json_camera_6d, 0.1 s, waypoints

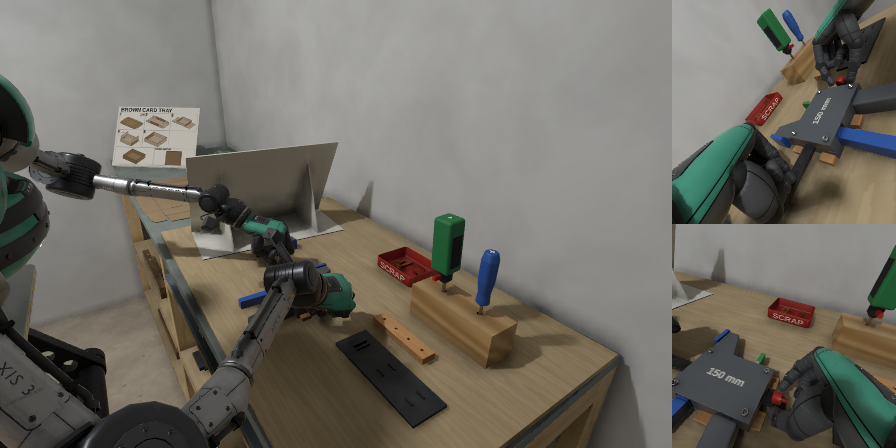R -28 167 780, -21 63 75, 84 -26 47, 12, tips 15 28 124, 16 66 125, 6 43 74, -10 40 66, -21 39 60. L -132 99 936, 26 89 36, -96 20 20, 0, tips 21 -44 80, 19 -41 121, 7 -43 74, -10 -40 66, -23 -38 59. Base. Camera 508, 0 -92 -40
{"right": {"position": [-0.028, 0.167, 0.780], "rotation": [-0.491, -0.728, 0.477, 0.844, -0.264, 0.466], "gripper": 0.012, "thumb": [0.015, 0.028, 0.124], "index": [0.016, 0.066, 0.125], "middle": [0.006, 0.043, 0.074], "ring": [-0.010, 0.040, 0.066], "little": [-0.021, 0.039, 0.060]}, "left": {"position": [-0.132, 0.099, 0.936], "rotation": [-0.104, 0.401, -0.910, -0.959, 0.203, 0.199], "gripper": 0.000, "thumb": [0.021, -0.044, 0.080], "index": [0.019, -0.041, 0.121], "middle": [0.007, -0.043, 0.074], "ring": [-0.010, -0.040, 0.066], "little": [-0.023, -0.038, 0.059]}, "base": [0.000, 0.000, 0.000]}

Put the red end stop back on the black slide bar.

{"right": {"position": [-0.029, 0.166, 0.782], "rotation": [-0.532, -0.560, 0.635, 0.840, -0.259, 0.476], "gripper": 0.012, "thumb": [0.015, 0.028, 0.124], "index": [0.015, 0.066, 0.125], "middle": [0.006, 0.043, 0.074], "ring": [-0.010, 0.040, 0.066], "little": [-0.021, 0.039, 0.059]}, "left": {"position": [-0.132, 0.102, 0.938], "rotation": [-0.104, 0.397, -0.912, -0.960, 0.198, 0.196], "gripper": 0.000, "thumb": [0.021, -0.044, 0.081], "index": [0.019, -0.038, 0.120], "middle": [0.007, -0.043, 0.074], "ring": [-0.010, -0.040, 0.066], "little": [-0.023, -0.038, 0.059]}, "base": [0.000, 0.000, 0.000]}
